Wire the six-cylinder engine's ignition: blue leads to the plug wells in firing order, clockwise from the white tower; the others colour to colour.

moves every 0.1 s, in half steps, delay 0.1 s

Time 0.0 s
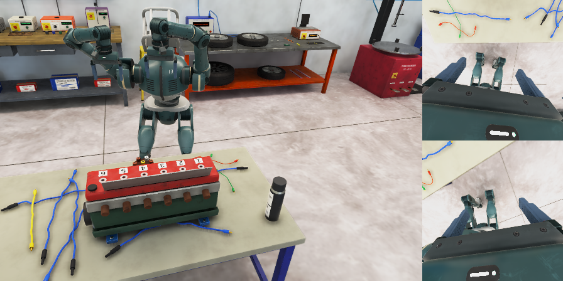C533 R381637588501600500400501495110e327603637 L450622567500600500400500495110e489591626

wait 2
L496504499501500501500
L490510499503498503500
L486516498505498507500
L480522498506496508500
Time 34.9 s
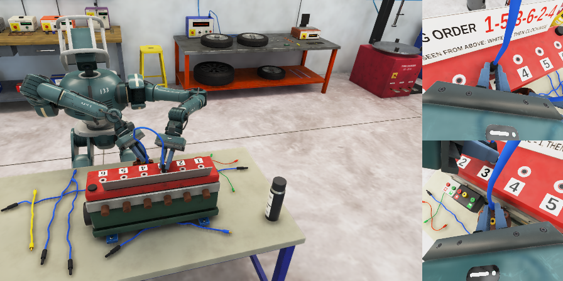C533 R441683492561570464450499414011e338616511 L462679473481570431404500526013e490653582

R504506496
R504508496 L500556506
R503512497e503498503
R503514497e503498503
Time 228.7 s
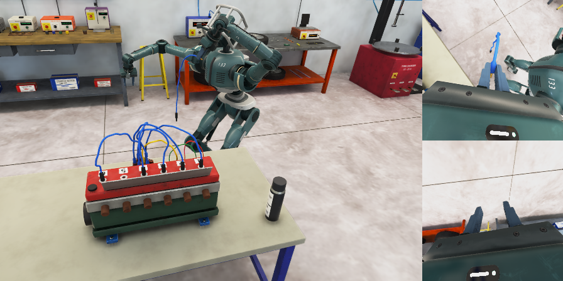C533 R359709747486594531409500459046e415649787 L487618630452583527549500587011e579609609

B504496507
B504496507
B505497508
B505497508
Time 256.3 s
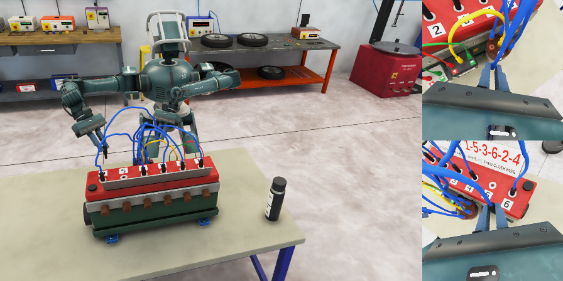C533 R410663473555573460440500420013e351638563 L449677515473573437408500539011e527631589

R579526445495502493500e572510459 L471522428494498503500
R562524459 L476520440
R543518474 L484514458
R521508486 L492508479
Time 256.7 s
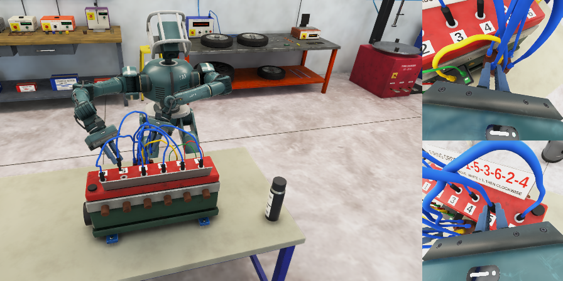C533 R423668464556571458440501420013e364640556 L444681502473571435407499538011e518637585

R508502494 L497504492
hold
hold
hold
R503506497499500499500 L504506496502500504500
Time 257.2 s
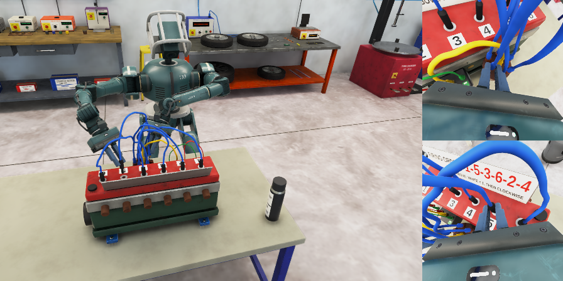C533 R424668463556571458440500420013e365641555 L444681501473571435408500538011e517637584

R504512496 L508510494500500508500
R505516494499500499500 L508514494500500508500
R504514496 L506512497500500506500
R501512499 L501512499
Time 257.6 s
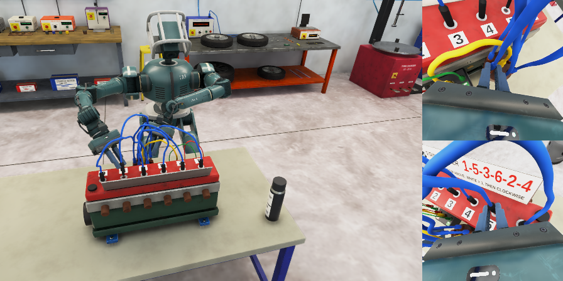C533 R425670462557570457440500420013e365642555 L445684500469570436408495538011e519640584

R500510500 L500510500501500501500
R500510500 L500510500
R500512500 L500510500
R499516499 L500512500501500499500
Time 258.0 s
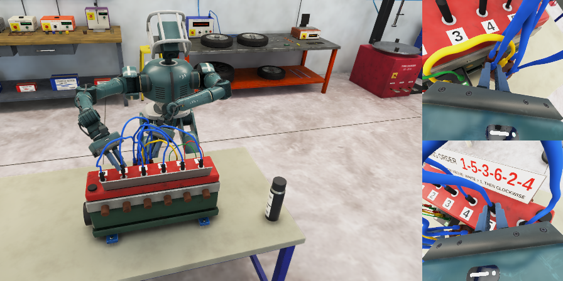C533 R425672462557570457440500420013e365643555 L445685500469570436408494538011e519641584

R500520497501500501500 L499518499
R500522497 L500516497504500498500
L500516497
hold
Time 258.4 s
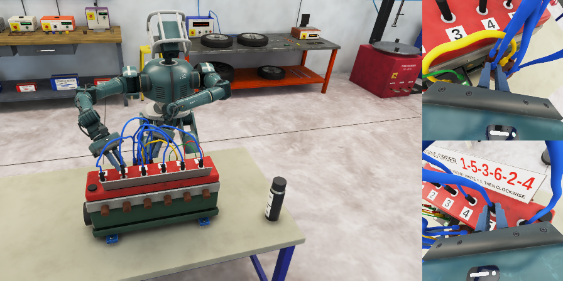C533 R425672462558569456440500420013e365644555 L445687501469571437408494538011e519642584

hold
R500530497 L500512497
R500538497503500506500 L500516497504500498500
R501548496505500507500 L500522497
R501552496507500507500 L500524497506500497500
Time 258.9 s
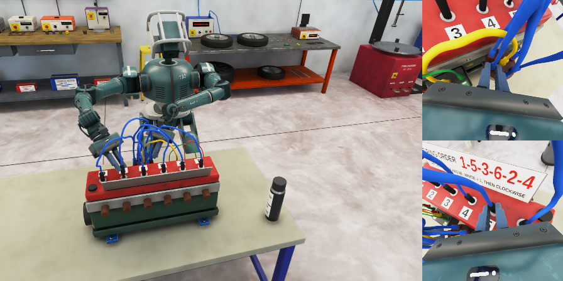C533 R425676462557570457440499420014e365645555 L445687501469572437408494538011e519642584

R500536497506500505500 L500524497506500497500
R498544496507500507500 L500528497
R498550496509500508500 L500532497e493506496
R498552496 L500536497507500498500e490504496
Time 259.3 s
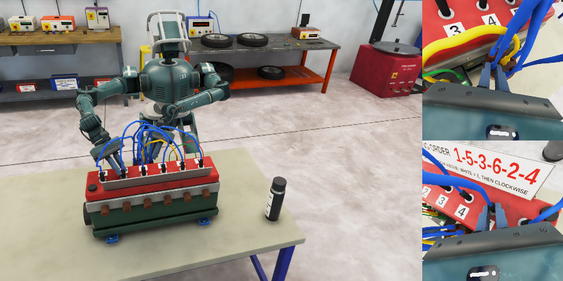C533 R425678462556571458439500420013e366646554 L445688501470571437408494538011e518643583

R498556496508498510500 L500540497e488508495
R498562496 L498544496e491520495
R498564496 L498546496e491518495
R498564496510500509500 L498546496511500497500
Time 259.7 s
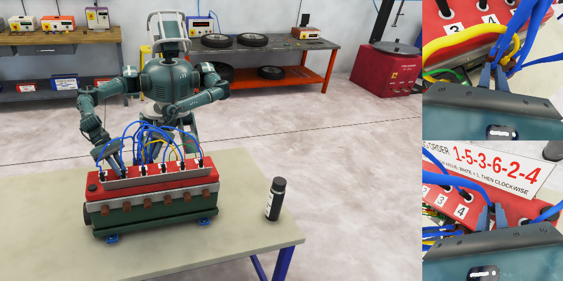C533 R425678462556571457440499420013e366646554 L445688501470571436408494538011e518643583

hold
hold
R498552496507500507500 L500536497507500498500
R500538497504500504500 L500526497506500500500
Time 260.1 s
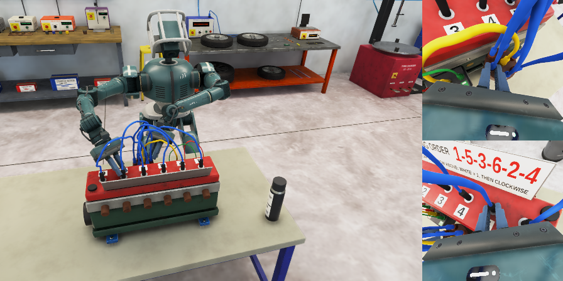C533 R425678462556571457439499421013e365646554 L445688501470571436408495538011e518642583

R500526497503500503500 L500518497504500501500
R500516497501500499500 L500510497503500500500
R500508497 L500506497500500500500
R501502499499500499500e496494502 L500500497
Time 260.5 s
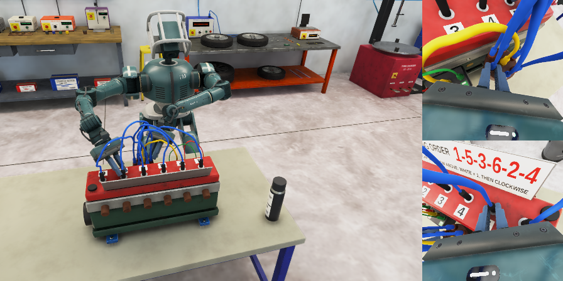C533 R425678462556570457439500421013e364646555 L445688501469570436408494538011e519642584

R501498499499500499500e497494500 L500498497499500501500
R501496499e497494503 L500496497
hold
hold
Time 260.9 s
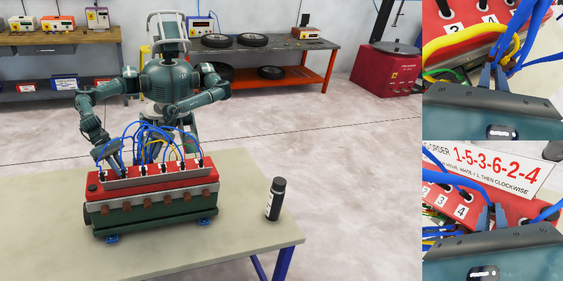C533 R425678462556570457439499420013e364645555 L445688501469570436408494538011e519642584

hold
R501496499497500497500 L500500500500500500500
hold
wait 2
R501496499499500499511 L500500500500500500511
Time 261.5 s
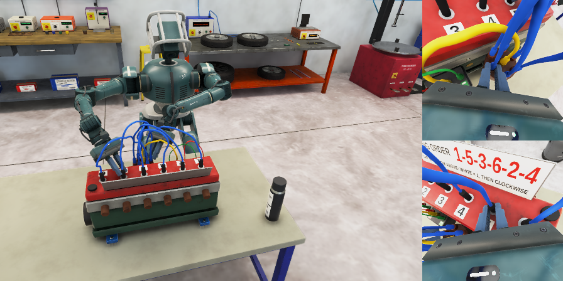C533 R424678462557570456439499420013e364645555 L445688501469571436408494538011e519642584

hold
hold
hold
hold
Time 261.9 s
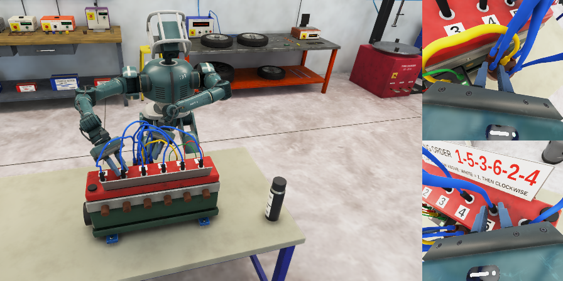C533 R425677462557569456440499420024e364645555 L445688501469571436408494538022e519642584

hold
hold
hold
R482496514 L505488518497500500500
R462490527 L513474539
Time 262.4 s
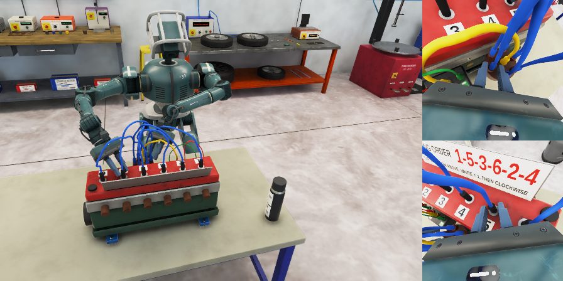C533 R424678463557569456440499420024e362645556 L446688502469570436408494538022e520641584

R439482544 L522460563
R426480555 L525454577
R417478560 L528452585e559452539
R417480560500500500540 L529452588500500500540
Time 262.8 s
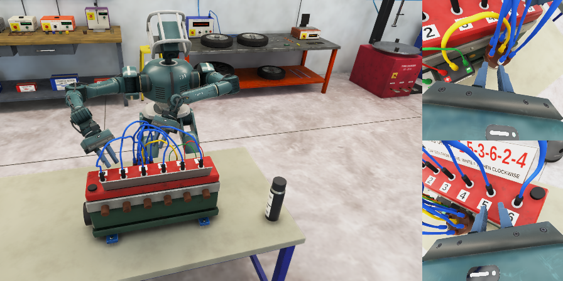C533 R409674473557569456439499421024e346645565 L451678516469569435408494538022e532633590

R425482553500500500540e435502554 L527456581500500500540
R436484547501500499540e447500549 L523462570500500500540
R451486537501498499540 L517472553503500500540
R466492526501498501540 L512482538503500500540
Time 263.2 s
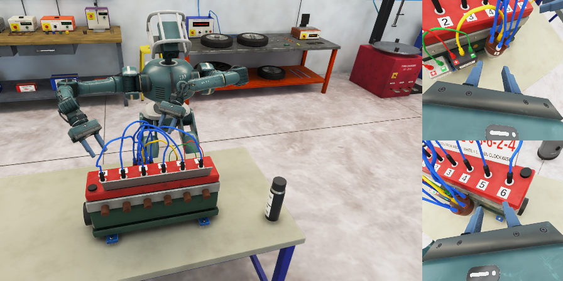C533 R396670484557569456439500421052e334646576 L456670531469569435408494538051e541627598

R482496514501500501538 L507490519501500499538
R493498505 L505496507
R497500500500500500500 L499498501500500500500
hold
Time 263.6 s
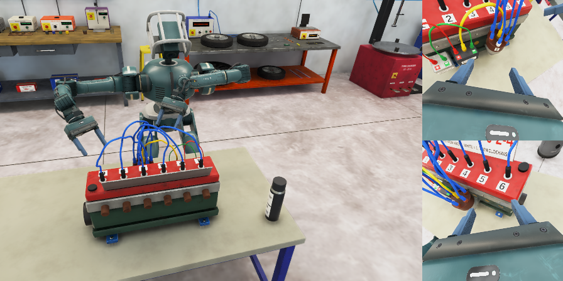C533 R393669486557569456439500421088e333646577 L456669534469570435408494538087e542626599

R500500500 L500500500
hold
hold
hold
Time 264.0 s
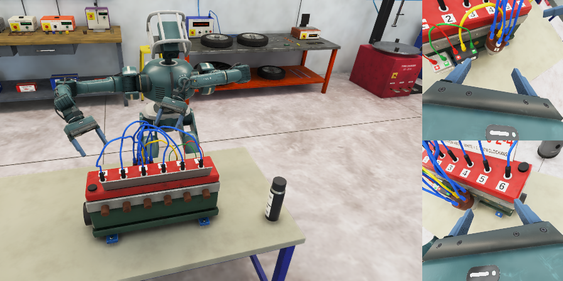C533 R393669486557569456439500421090e333646577 L456669534469570435408494538089e542626599

hold
hold
hold
hold
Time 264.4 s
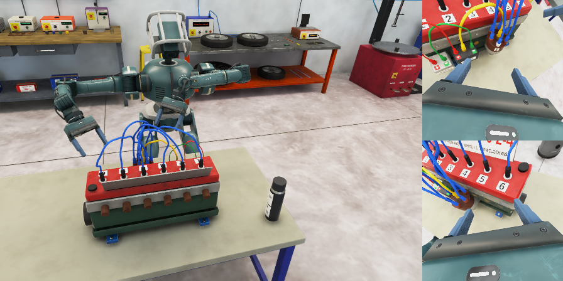C533 R393669486557569456439500421090e333646577 L457669534469570435408494538089e542626599

done
